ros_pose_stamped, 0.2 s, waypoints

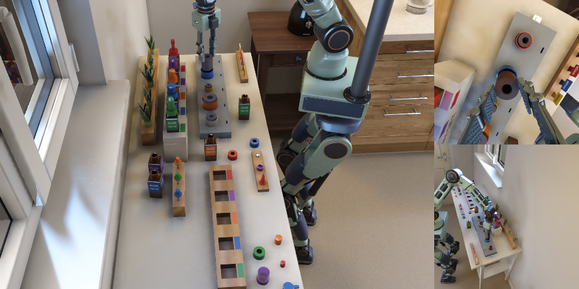R 485 -69 135, 0 0 -100, -54 -84 0, 44. Base. Camera 106 1361 1067, 16 -70 -69, -97 -23 0
pose: {position: {x: 0.4847, y: -0.0692, z: 0.1350}, orientation: {x: -0.959, y: 0.284, z: 0.002, w: 0.001}}
gripper: {position: 0.0440}
base: {forward: 0.0000, left: 0.0000, turn_left: 0.000}

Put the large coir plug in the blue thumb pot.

pose: {position: {x: 0.4859, y: -0.0699, z: 0.1200}, orientation: {x: -0.959, y: 0.284, z: 0.002, w: 0.001}}
gripper: {position: 0.0404}
